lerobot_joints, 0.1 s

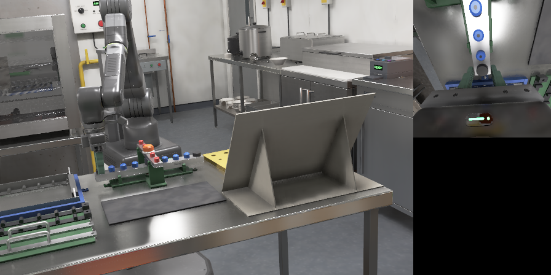R joints 30 36 93 0 51 71, 427 -290 64, 0 0 -100, 98 -19 0, 40. Torso joints 470. Base. Camera 1858 -686 524, -85 47 -26, 50 86 -8
{"j1.pos": 30.2, "j2.pos": 36.5, "j3.pos": 92.9, "j4.pos": -0.3, "j5.pos": 50.7, "j6.pos": 70.7, "grip.pos": 36, "t1.pos": 469.6, "forward.pos": 0.0, "left.pos": 0.0, "turn_left.pos": 0.0}

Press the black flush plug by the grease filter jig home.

{"j1.pos": 30.2, "j2.pos": 34.4, "j3.pos": 92.0, "j4.pos": -0.3, "j5.pos": 53.6, "j6.pos": 70.7, "grip.pos": 36, "t1.pos": 469.7, "forward.pos": 0.0, "left.pos": -0.1, "turn_left.pos": 0.0}
